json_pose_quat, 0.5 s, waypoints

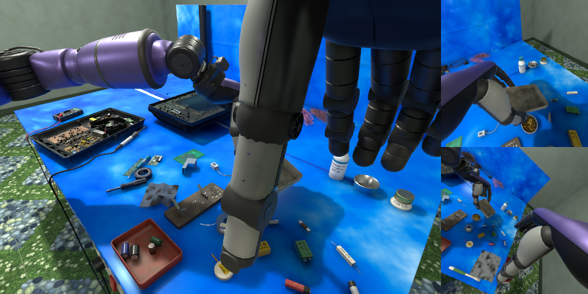R 674 -255 365, 0 0 -100, 100 0 0, 168, tips 26 -19 216, 37 182 218, 7 183 219, -22 184 213, -49 181 180. L 984 14 135, -8 -42 -90, -99 11 4, 69, tips 26 -17 218, 26 -146 219, 11 -79 109, -18 -75 98, -39 -73 89. Camera 480 -330 516, 60 62 -51, 71 -70 -1
{"right": {"position": [0.674, -0.255, 0.365], "rotation": [0.002, 0.708, 0.706, 0.000], "gripper": 0.168, "thumb": [0.026, -0.019, 0.216], "index": [0.037, 0.182, 0.218], "middle": [0.007, 0.183, 0.219], "ring": [-0.022, 0.184, 0.213], "little": [-0.049, 0.181, 0.180]}, "left": {"position": [0.984, 0.014, 0.135], "rotation": [0.175, 0.655, -0.724, 0.130], "gripper": 0.069, "thumb": [0.026, -0.017, 0.218], "index": [0.026, -0.146, 0.219], "middle": [0.011, -0.079, 0.109], "ring": [-0.018, -0.075, 0.098], "little": [-0.039, -0.073, 0.089]}}

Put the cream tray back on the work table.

{"right": {"position": [0.673, -0.255, 0.366], "rotation": [0.001, 0.707, 0.707, -0.001]}, "left": {"position": [1.075, -0.041, 0.071], "rotation": [0.228, 0.670, -0.668, 0.229], "gripper": 0.054, "thumb": [0.029, -0.055, 0.213], "index": [0.029, -0.110, 0.215], "middle": [0.011, -0.079, 0.110], "little": [-0.038, -0.073, 0.090]}}
